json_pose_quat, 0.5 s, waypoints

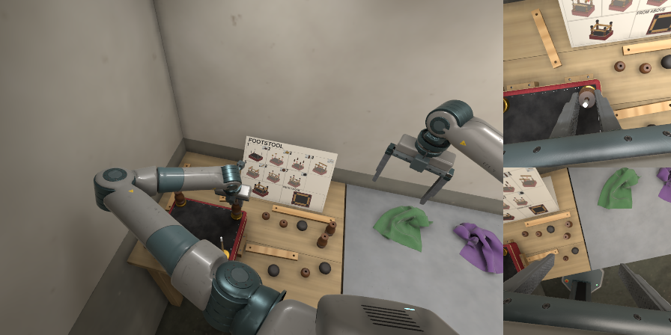R 603 31 516, 0 0 -100, 0 -100 0, 128. L 445 517 193, 24 9 -97, 37 -93 0, 31. Base. Camera -55 121 1176, 54 35 -76, 57 -82 3
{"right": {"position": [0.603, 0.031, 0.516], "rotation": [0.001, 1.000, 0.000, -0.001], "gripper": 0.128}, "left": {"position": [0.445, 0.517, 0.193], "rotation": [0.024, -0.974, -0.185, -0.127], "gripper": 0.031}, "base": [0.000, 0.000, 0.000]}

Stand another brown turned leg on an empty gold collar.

{"left": {"position": [0.445, 0.517, 0.174], "gripper": 0.046}}
